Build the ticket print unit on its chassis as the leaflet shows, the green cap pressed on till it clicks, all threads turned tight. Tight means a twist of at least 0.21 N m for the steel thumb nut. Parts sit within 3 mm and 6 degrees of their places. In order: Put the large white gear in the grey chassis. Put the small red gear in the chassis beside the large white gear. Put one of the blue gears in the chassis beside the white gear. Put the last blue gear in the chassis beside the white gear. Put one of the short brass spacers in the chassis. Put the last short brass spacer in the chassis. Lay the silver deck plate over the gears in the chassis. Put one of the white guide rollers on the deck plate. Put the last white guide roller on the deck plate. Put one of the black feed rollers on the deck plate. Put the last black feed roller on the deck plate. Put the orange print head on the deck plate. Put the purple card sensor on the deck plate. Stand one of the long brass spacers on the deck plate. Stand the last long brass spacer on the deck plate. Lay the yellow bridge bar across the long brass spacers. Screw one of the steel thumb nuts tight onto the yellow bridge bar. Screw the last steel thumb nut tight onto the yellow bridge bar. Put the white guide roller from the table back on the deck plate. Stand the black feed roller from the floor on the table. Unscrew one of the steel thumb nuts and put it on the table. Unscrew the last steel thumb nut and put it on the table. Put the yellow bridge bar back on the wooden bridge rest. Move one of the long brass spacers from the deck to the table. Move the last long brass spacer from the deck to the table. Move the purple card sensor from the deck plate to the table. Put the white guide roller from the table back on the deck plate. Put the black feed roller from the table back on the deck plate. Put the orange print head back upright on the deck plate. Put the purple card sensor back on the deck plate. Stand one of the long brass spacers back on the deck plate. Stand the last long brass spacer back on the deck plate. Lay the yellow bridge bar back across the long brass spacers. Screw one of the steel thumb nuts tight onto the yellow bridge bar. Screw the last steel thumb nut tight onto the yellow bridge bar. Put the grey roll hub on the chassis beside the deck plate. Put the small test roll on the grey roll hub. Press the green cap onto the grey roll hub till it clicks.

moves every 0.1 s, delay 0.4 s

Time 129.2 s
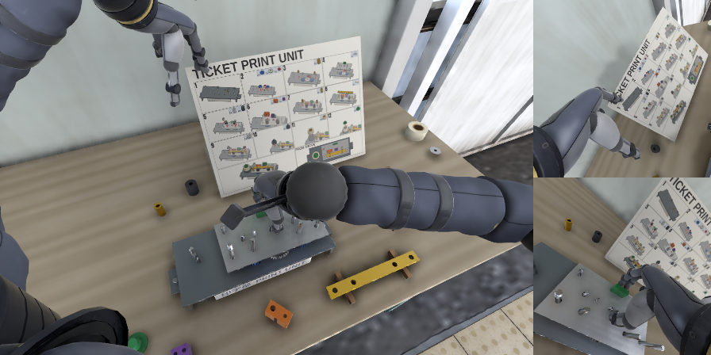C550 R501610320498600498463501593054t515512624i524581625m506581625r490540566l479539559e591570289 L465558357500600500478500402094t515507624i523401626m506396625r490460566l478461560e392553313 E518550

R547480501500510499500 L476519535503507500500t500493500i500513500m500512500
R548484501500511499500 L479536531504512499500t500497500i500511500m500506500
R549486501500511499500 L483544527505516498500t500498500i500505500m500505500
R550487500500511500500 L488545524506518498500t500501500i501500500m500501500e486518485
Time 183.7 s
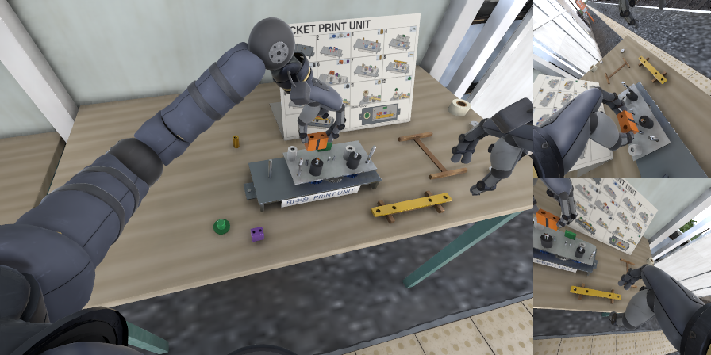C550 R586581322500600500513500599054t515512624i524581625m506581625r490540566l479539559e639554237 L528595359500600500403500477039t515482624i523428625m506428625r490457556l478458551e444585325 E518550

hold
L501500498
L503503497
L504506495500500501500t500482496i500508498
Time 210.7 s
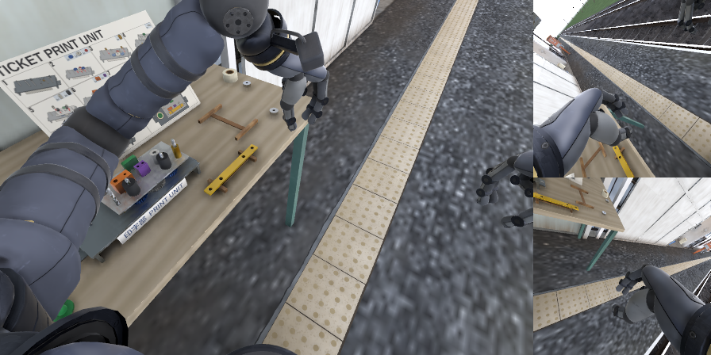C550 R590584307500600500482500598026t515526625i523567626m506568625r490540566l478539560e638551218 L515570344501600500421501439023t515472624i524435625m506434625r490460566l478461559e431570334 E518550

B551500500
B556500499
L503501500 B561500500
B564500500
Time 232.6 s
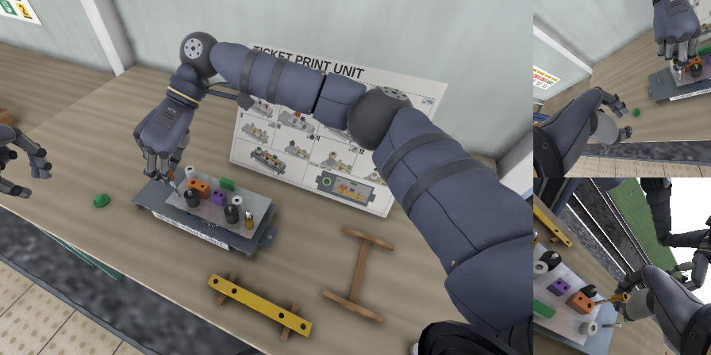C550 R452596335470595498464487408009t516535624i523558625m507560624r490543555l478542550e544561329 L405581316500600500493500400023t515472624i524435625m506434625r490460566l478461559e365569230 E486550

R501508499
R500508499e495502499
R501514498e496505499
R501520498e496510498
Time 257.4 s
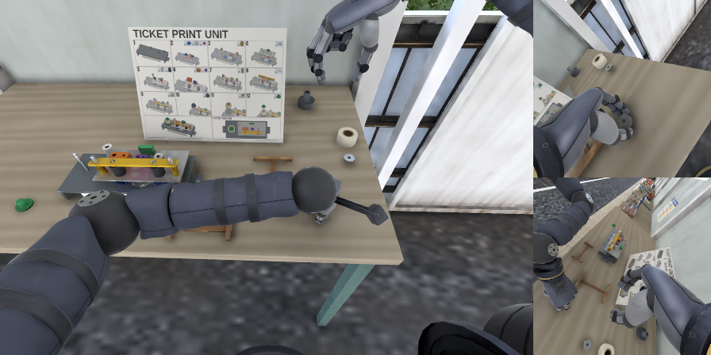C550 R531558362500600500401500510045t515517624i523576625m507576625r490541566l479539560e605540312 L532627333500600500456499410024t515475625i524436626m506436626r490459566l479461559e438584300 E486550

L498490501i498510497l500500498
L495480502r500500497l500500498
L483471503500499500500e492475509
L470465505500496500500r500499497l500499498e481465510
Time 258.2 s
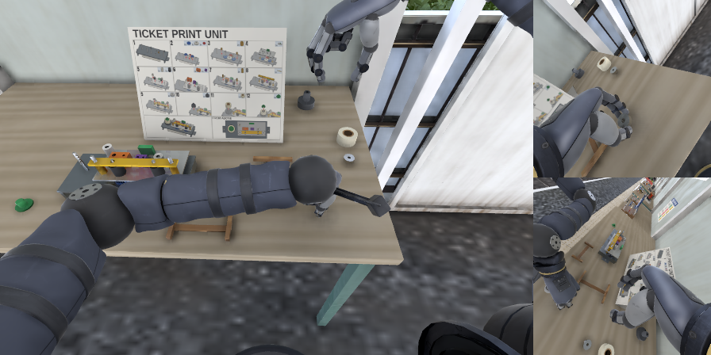C550 R531558362500600500401500510045t515517624i523576625m507576625r490541566l479539560e605540312 L529619333500600500457500410022t515472624i524436625m505435625r490460559l479461553e435578302 E486550

L444488511499483500500
L444489510500482500500r500499499l500499499
L445488510500482500500
L445489511500482501500
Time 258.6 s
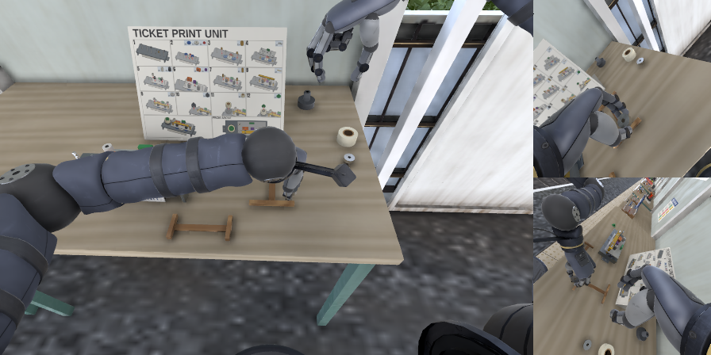C550 R531558362500600500401500510045t515517624i523576625m507576625r490541566l479539560e605540312 L512609336500600500468500405022t515472624i524436625m505435625r490459557l479460552e420570301 E486550

L444488511499482501500e478490490
L444488510499482500500e478487489
L444488510500482500500
L444489510500482500500
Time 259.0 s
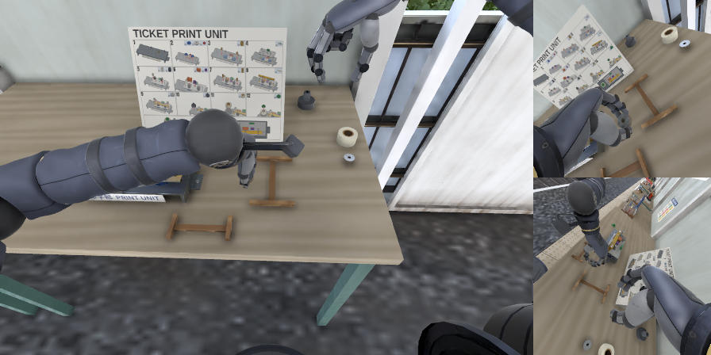C550 R531558362500600500401500510045t515517624i523576625m507576625r490541566l479539560e605540312 L486603341501600500497500400022t515472624i524436625m505435625r490457556l478458551e405568296 E486550

L444489511500482500500
L444489511500482501500
L445488510500482501500e487489490
L445488510500483500500e488488490
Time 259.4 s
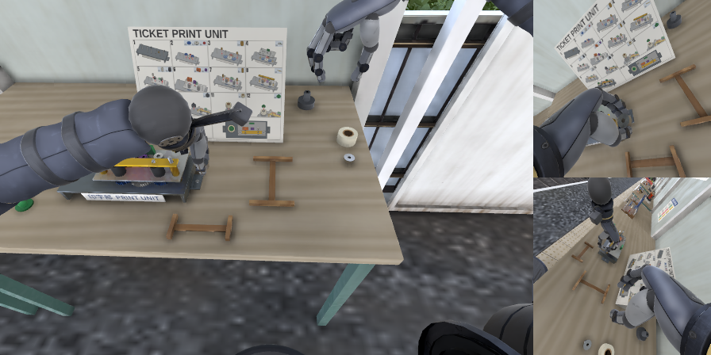C550 R531558362500600500401500510045t515517624i523576625m507576625r490541566l479539560e605540312 L465598344500600500521500402022t515472624i524436625m505435625r490457556l478458551e392565289 E486550

L444488511500483500500e490489491
L444490511500484500500e491491491
L444494510500487500500e490493489
L446500510500491500500e491495490
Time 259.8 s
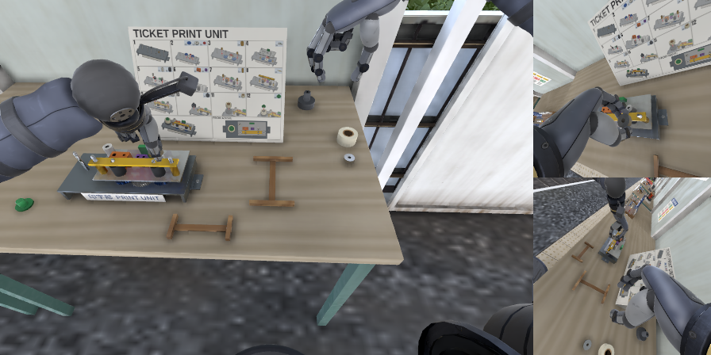C550 R531558362500600500401500510045t515517624i523576625m507576625r490541566l479539560e605540312 L439591349500600500549500413022t515472624i524436625m505435625r490457556l478458551e384562282 E486550

L455513509500494501500e492501490
L466524507t500483495
L481527504500499500500
L493524501
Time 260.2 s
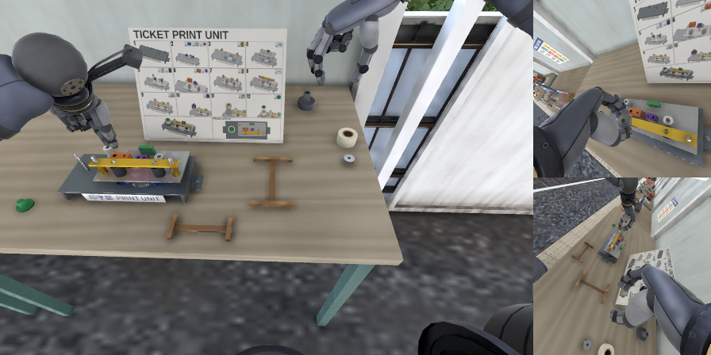C550 R531559362500600500401500510045t515517624i523576625m507576625r490541566l479539560e605541312 L415587353501600500567500426022t515472624i524436625m505435625r490457556l478458551e378559275 E486550

L498514501
hold
hold
Lm501510496
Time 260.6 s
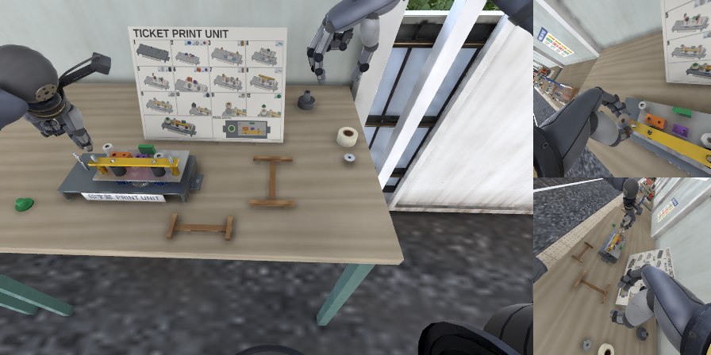C550 R531558362500600500401500510045t515517624i523576625m507576625r490541566l479539560e605540313 L401594355500600500571500430022t514472624i524436625m505435626r490457556l478458551e374561270 E486550

L499502500
L499503499501500502500
L499505499501500503500
L499507500
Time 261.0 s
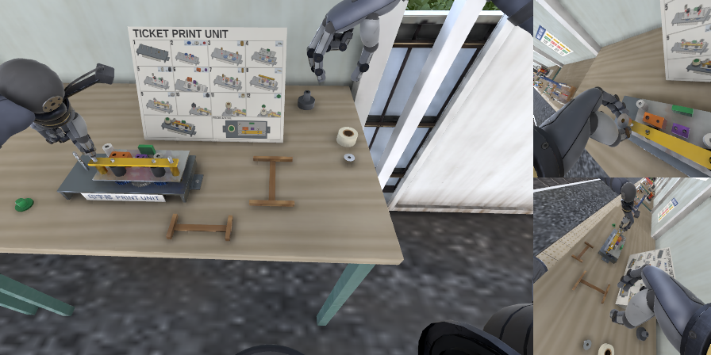C550 R531558362500600500401500510045t515517624i523576625m507576625r490541566l479539560e605540312 L400597355500600500571500430022t514472624i524436625m505435626r490457556l478458551e374563270 E486550

L499508500500500501500
L499508501
L499508501t503483496
L499509501
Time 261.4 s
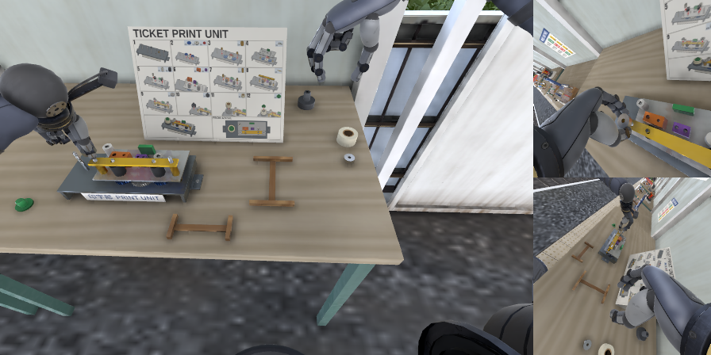C550 R531558362500600500401500510045t515517624i523576625m507576625r490541566l479539560e605540312 L400598355497600501571503430022t514472624i524436625m507435626r490457556l478458551e374563269 E486550

L500510501500502500500
L500507500500514500500
L500503500500528500500
L500503500499535499500e487495479
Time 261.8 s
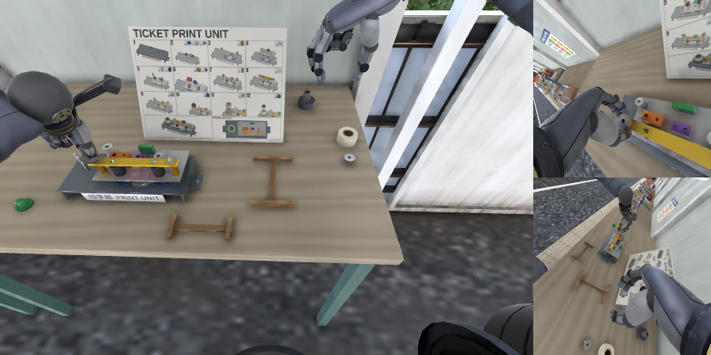C550 R531558362500600500401500510045t515517624i523576625m507576625r490541566l479539560e605540312 L400600355496600501571503430022t514473624i524436625m507435625r490457556l478458551e374564269 E486550

L500502500500534499500
L500502500500522500500
hold
hold
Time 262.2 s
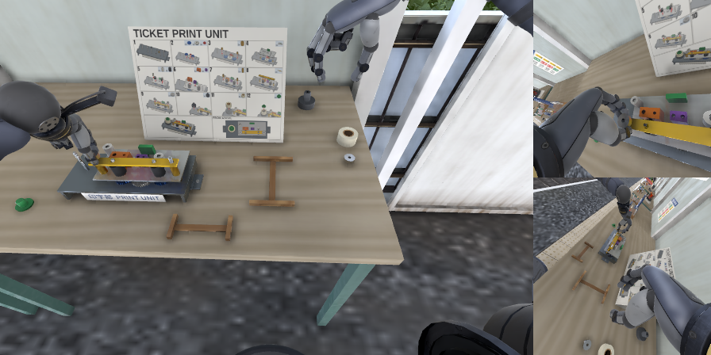C550 R531558362500600500401500510045t515517624i523576625m507576625r490541566l479539560e605540313 L400602355496600502551503414022t515472624i524436625m507435625r490457556l478458551e371565265 E486550

hold
L492502506499500498500t501487497i499507498m499508497
L484502512498500497500t500496499i500502499m500503499
L481502517498500498500t500499499i500498500m500498500
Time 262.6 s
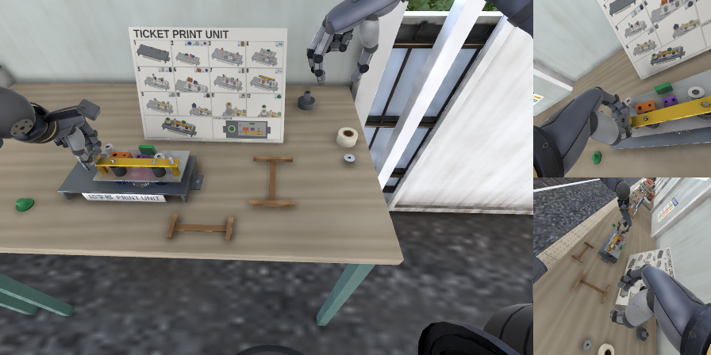C550 R532558362500600500401500510045t515517624i523576625m507576625r490541566l479539560e606540312 L400602355497600502527503404022t515472624i524436625m507435626r490457556l478458551e368564259 E486550

L484503520t498497499i500495501m501493502
L493503521t501495499i500494501m500493501
L503502520t503496499i500495500m500494500
L512500515t505498500i500494500m500494500r500500503l500502504
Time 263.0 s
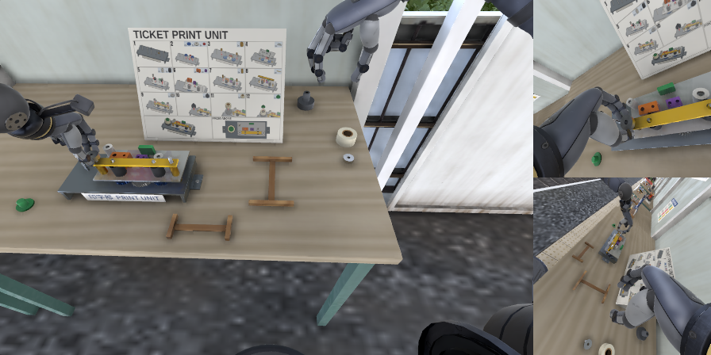C549 R531558362500600500401500510045t515517624i523576625m507576625r490541566l479539560e605540313 L397602357499600500527500404026t516480626i524438624m506439624r490457556l478458551e368564261 E486550

L518500508t508499500r500501504l500501503
L519501500t511502501r500502507l501502506
L517502492t512508501r500501504l501500503
L509504485t509511502r500499503l500500503
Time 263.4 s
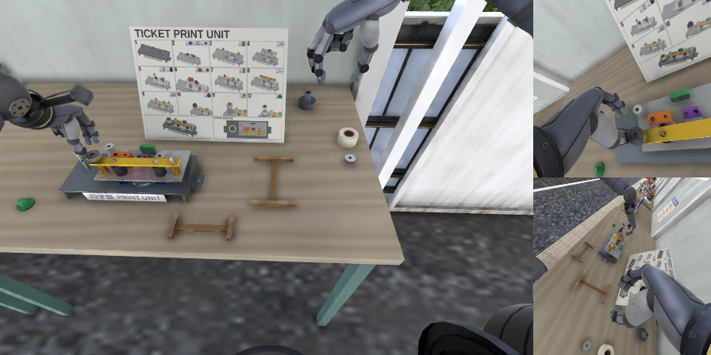C550 R532558362500600500401500510045t515517624i523576625m507576625r490541566l479539560e606540313 L395602364500600499526499404033t508479624i524431625m507431625r490457556l478458551e372564265 E486550

L500503483t503511501m499500500r500500502l500500502e494497491
L492502486t497502500r500500502e493494490
L488502490t495499500e494495491
L486502497t495497500r500501501l501500501e497498495
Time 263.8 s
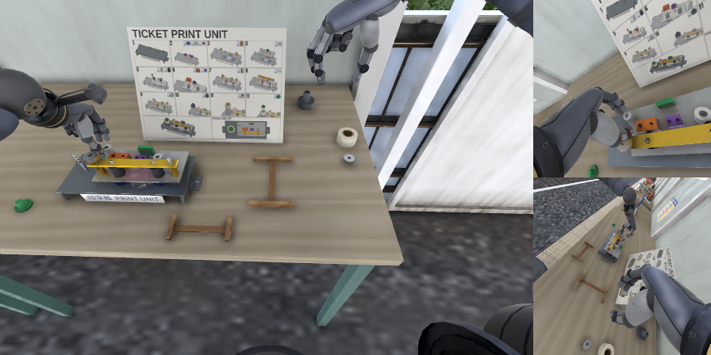C550 R531559362500600500401500510045t515517624i523576625m507576625r490541566l479539560e605540312 L402602362500600500526500403034t519476624i524428625m507427625r490459563l478460556e372564266 E486550

L484502503t496497500r500501501
L485502510t496495500r500501501
L489502515l500501501
L497502518t500492499
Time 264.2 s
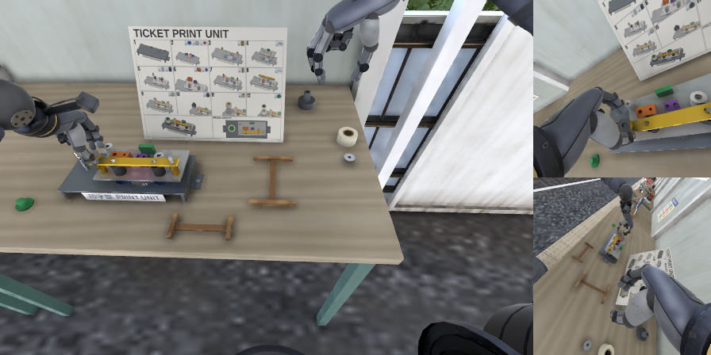C550 R531558362500600500401500510045t515517624i523576625m507576625r490541566l479539560e606540313 L400602357500600500526500404040t518482624i524428625m506427625r490459565l478460558e369563262 E486550

L504502518
L511501514t505492499
L517501509t508493500
L519502501t511498501
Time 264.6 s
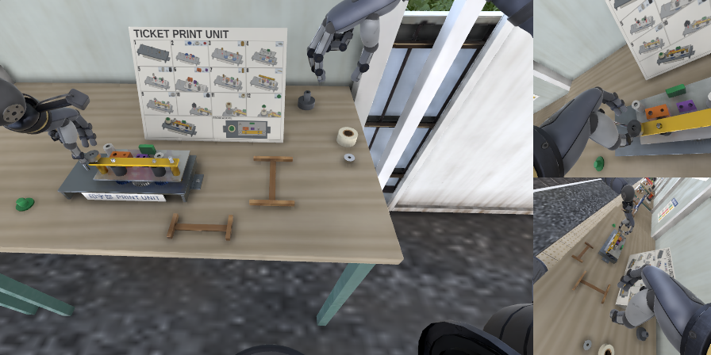C550 R532558362500600500401500510045t515517624i523576625m507576625r490541566l479539560e606540313 L395602361500600499527500404041t511484625i524428625m506427625r490460566l479461559e370563262 E486550

L518502493t511504502
L510504487t509509502
L502504484t504510502
L493502485t500508501
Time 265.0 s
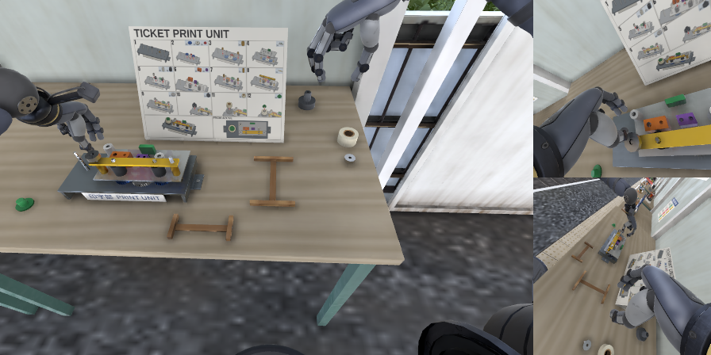C550 R532558362500600500401500510045t515517624i523576625m507576625r490541566l479539560e606540312 L399602365500600500526500404027t509469622i524428625m506427625r490460566l479461560e373564266 E486550

L487502489t496504500
L484502496t494502500
L484502503t493500499
L486503510t495497499
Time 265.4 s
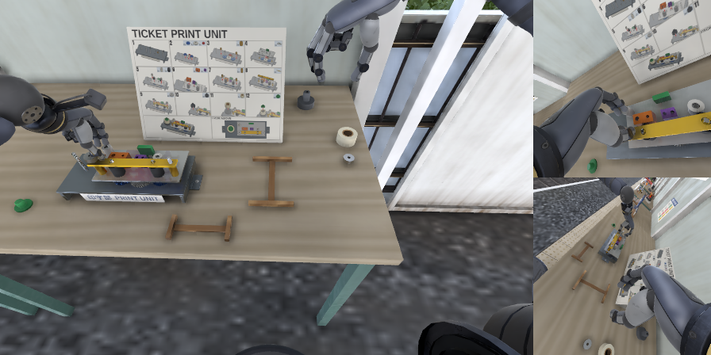C550 R531558362500600500401500510045t515517624i523576625m507576625r490541566l479539560e605540312 L402602360499600500526500404034t520476624i524428625m506427625r490460566l479461560e370564264 E486550

L490503515t497495499
L497502518
L504501518t502493500
L511501514t505493500e508496515
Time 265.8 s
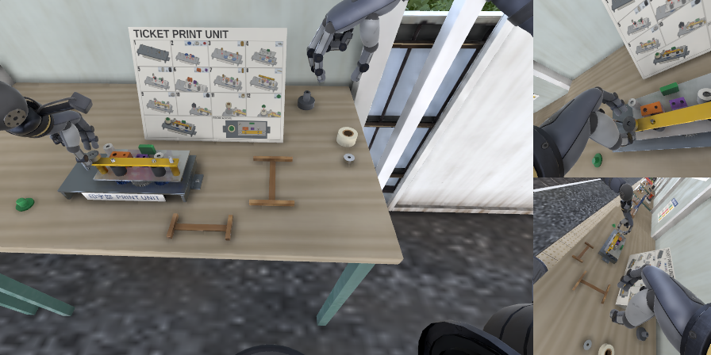C550 R531558362500600500401500510045t515517624i523576625m507576625r490541566l479539560e605540313 L396602358500600500527500404042t515484625i524428625m506427625r490460566l479461560e369564261 E486550

L517501509t508493500
L520502501t511496501
L519503493t512502501
L512504486t510508502
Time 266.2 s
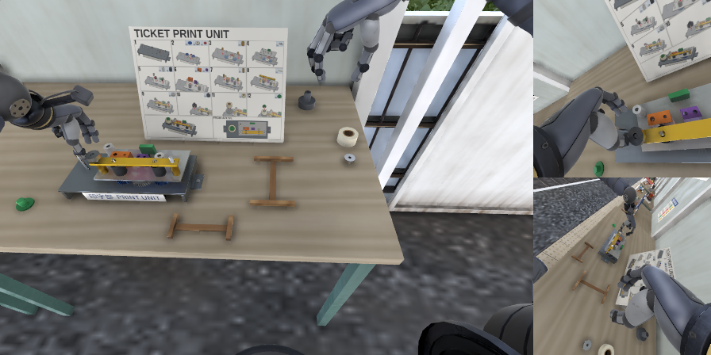C550 R532558362500600500401500510045t515517624i523576625m507576625r490541566l479539560e606540313 L395602364499600499527500404039t507481624i524428625m506427625r490460566l479461560e372564265 E486550

L502504483t506511502
L493502485t502509501
L487502489t497504501
L484502496t494502500
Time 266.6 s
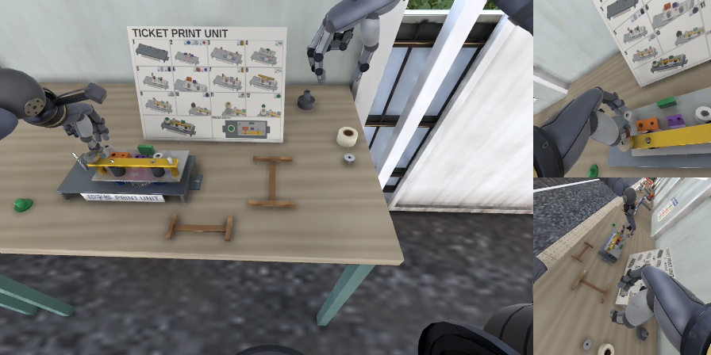C550 R531558362500600500401500510045t515517624i523576625m507576625r490541566l479539560e605540312 L402602363499600500526500403028t517470623i524428625m506427625r490460566l479461560e372563266 E486550

L484502503t493499500
L486503510t494497499
L490503515t496495499
L497503518t499493499
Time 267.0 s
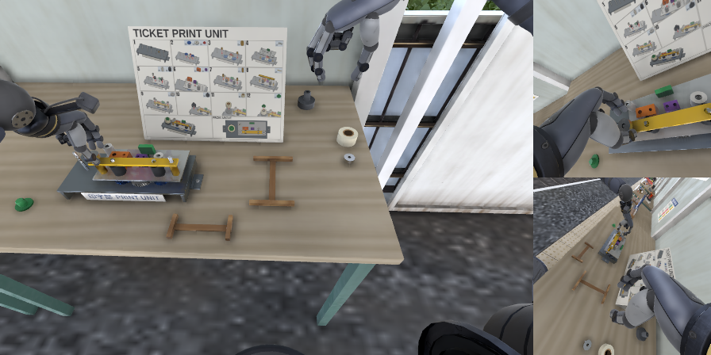C550 R531558362500600500401500510045t515517624i523576625m507576625r490541566l479539560e605540313 L399602357500600500527500404040t520482625i524428625m506427625r490460566l479461560e369564262 E486550

L504502518
L512501513t504493500
L517501508t508493500
L519502501t511497501e504497507
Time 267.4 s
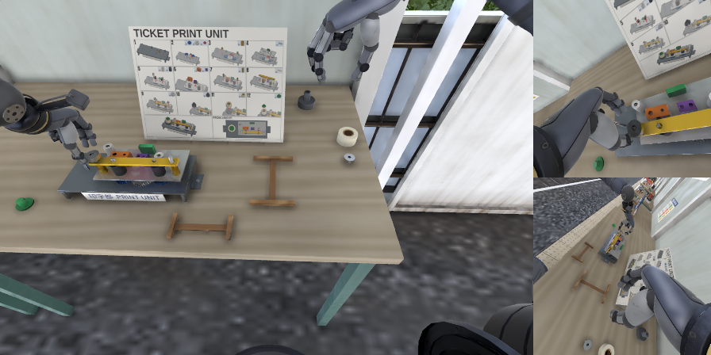C550 R532558362500600500401500510045t515517624i523576625m507576625r490541566l479539560e606540313 L394602361500600500527500404041t511484624i524428625m506427625r490460566l479461560e370564262 E486550

L519503494t512503502
L512504486t510509502
L503504483t506511502
L493502485t502509501
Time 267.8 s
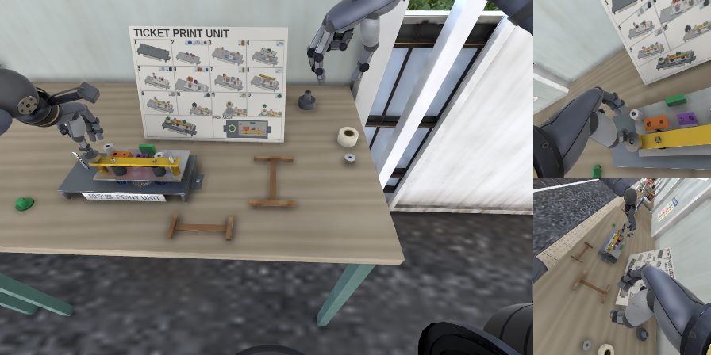C550 R532558362500600500401500510045t515517624i523576625m507576625r490541566l479539560e606540312 L398602365500600500526500404028t508471622i524428625m506427625r490460566l479461560e373564266 E486550

L489502488t498506501
L492502489t496503500
L499502491500497500500t495501500
L502502495500485500500t496499500
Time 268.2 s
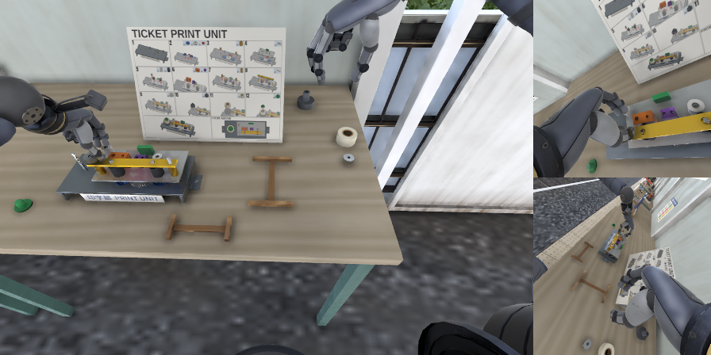C550 R531558362500600500401500510045t515517624i523576625m507576625r490541566l479539560e605540312 L402602359499600500527500404035t521477624i524428625m506427625r490460566l479461560e370564264 E486550

L501503500500473500500t497498500
L500502502500466500500e513498524
L499502502499467500500
L498501501500479500500
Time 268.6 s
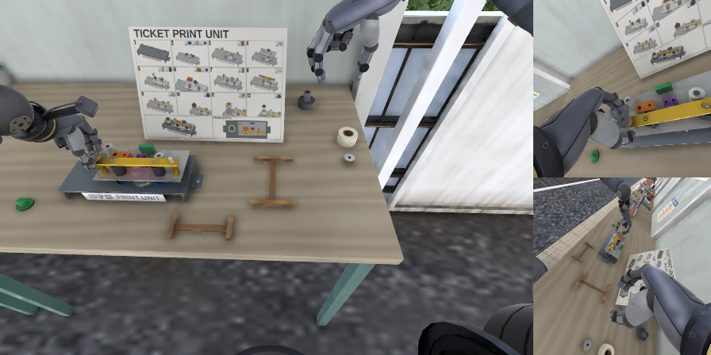C550 R532558362500600500401500510045t515517624i523576625m507576625r490541566l479539560e606540313 L400603355500600500531500405039t517482625i524428625m506427625r490460566l479461560e369564260 E486550

L499502501500492500500
L498502500
hold
hold
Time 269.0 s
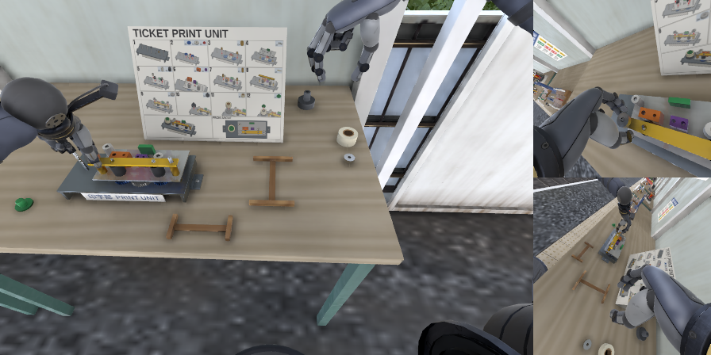C550 R532558362500600500401500510045t515517624i523576625m507576625r490541566l479539560e605540312 L400602354500600500567500425038t515480625i524428625m506427625r490460566l479461560e372564267 E486550

hold
L500502502
L500503502
L499503502
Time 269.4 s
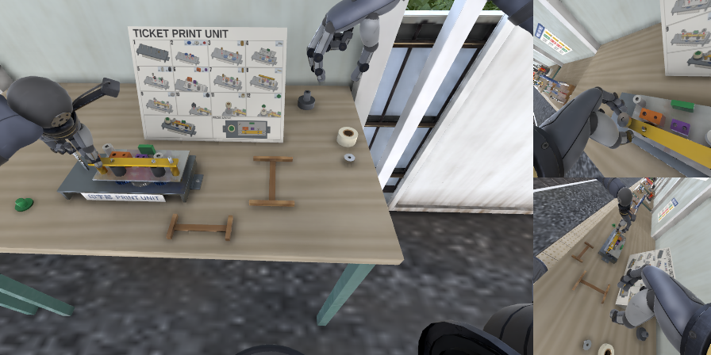C550 R531558362500600500401500510045t515517624i523576625m507576625r490541566l479539560e605540312 L400602354500600500572500430038t515480625i524428625m506427625r490460566l479461560e373564268 E486550

hold
hold
hold
L488501502
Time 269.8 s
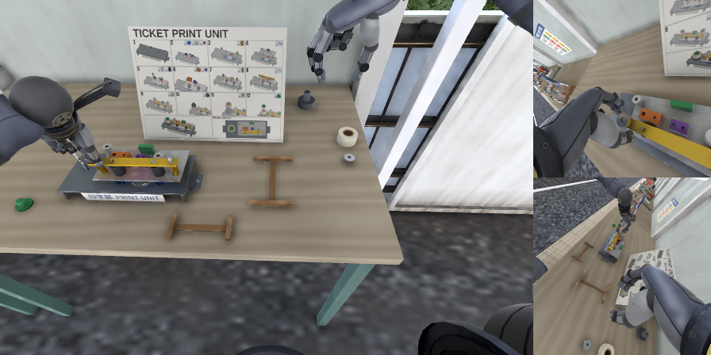C550 R531558362500600500401500510045t515517624i523576625m507576625r490541566l479539560e605540313 L401603355500600500572500430038t515480625i524428625m506427625r490460566l479461560e374564269 E486550

L478501503
L477502506
L481502509t500497499
L488502514t502493499
L495502518t503491499
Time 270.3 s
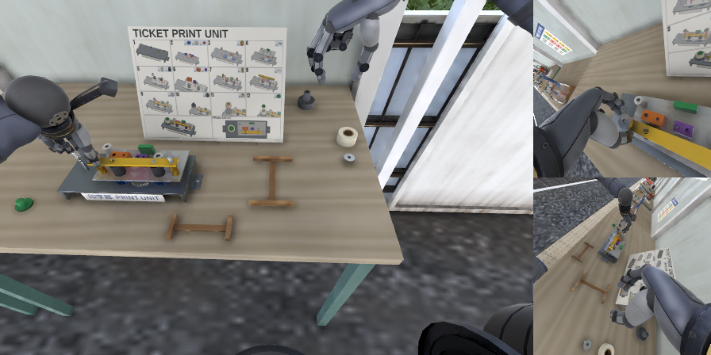C550 R531558362500600500401500510045t515517624i523576625m507576625r490541566l479539560e605540312 L399603355499600500572500430038t515480625i524428625m506427625r490460566l479461560e373564268 E486550

L503501519t506490499
L511501517t509492500
L518502511t511496500
L520503503t510503501
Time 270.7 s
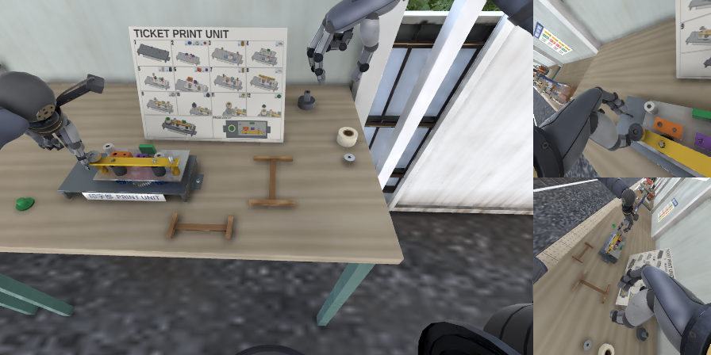C550 R532558362500600500401500510045t515517624i523576625m507576625r490541566l479539560e606540313 L392603359500600499572500430042t510484624i524428625m506427625r490460566l479461560e373564268 E486550

L516504494t507508502
L509503487t503508502e498497498
L500502484t497505501
L494502485t495503500
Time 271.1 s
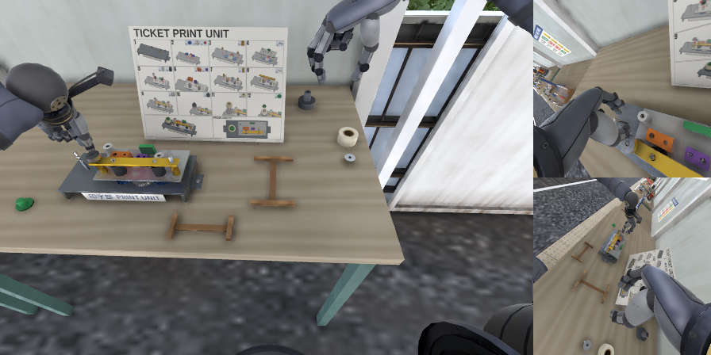C550 R532558362500600500401500510045t515517624i523576625m507576625r490541566l479539560e605540312 L396602363500600500571500430027t516469622i524428625m506427625r490460566l479461560e377564272 E486550

L489503489t493502500
L484502494t492500500
L482502501t492497499
L482503508t495494499
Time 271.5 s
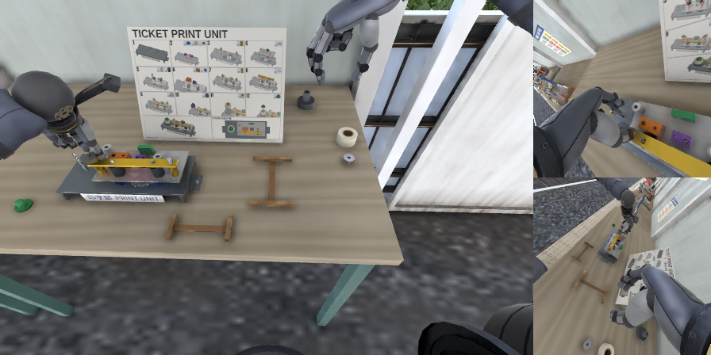C550 R531558361500600500401500510045t515517624i523576625m507576625r490541566l479539560e605540312 L399603358500600500571501430036t522479625i524428625m506427625r490460566l479461560e375564271 E486550

L488503515t499493499
L496502518t502494499
L504501517t504495500
L511501515t507496500
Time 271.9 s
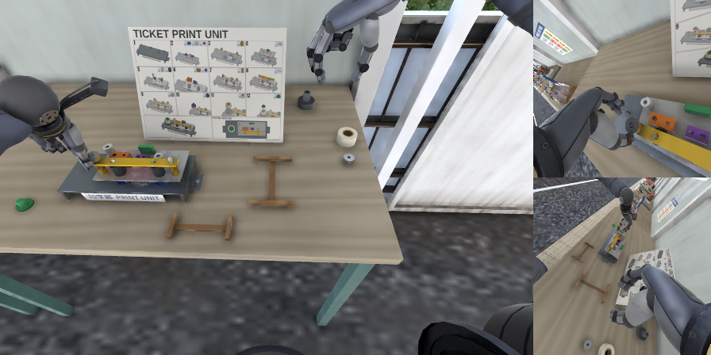C550 R531558362500600500401500510045t515517624i523576625m507576625r490541566l479539560e605540313 L394603356500600500572500430041t512483625i524428625m506427625r490460566l479461560e372564267 E486550

L516502510t510500501
L519503503t511505502
L517504494t509510503
L512504487t505513503
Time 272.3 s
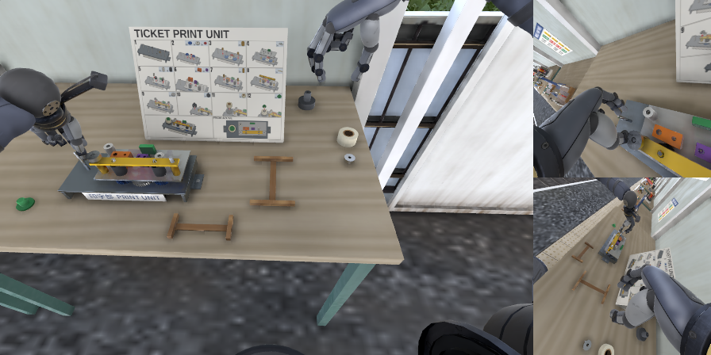C550 R532558362500600500401500510045t515517624i523576625m507576625r490541566l479539560e606540313 L392603362499600500572500430032t507474623i524428625m506427625r490460566l479461560e375564270 E486550

L502503484t501513502
L496502485t499508500e493497491
L498502487t496501500e495496494
L503502491t495498499
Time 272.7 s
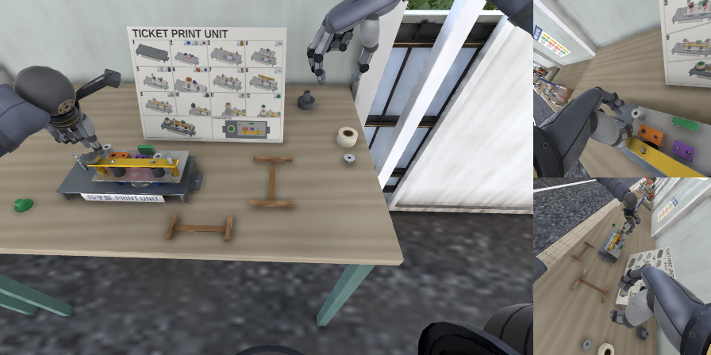C550 R531558362500600500401500510045t515517624i523576625m507576625r490541566l479539560e605540312 L398603362500600500571500430028t519471623i524428625m506427625r490460566l479461560e376565272 E486550

L505502497t497496500
hold
hold
L498502501
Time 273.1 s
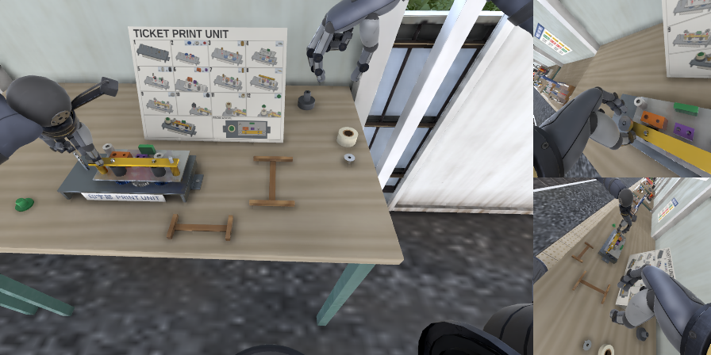C550 R531558362500600500401500510045t515517624i523576625m507576625r490541566l479539560e605540313 L399603356500600500572501430041t518483625i524428625m506427625r490460566l479461560e374564269 E486550

hold
hold
hold
L498501500
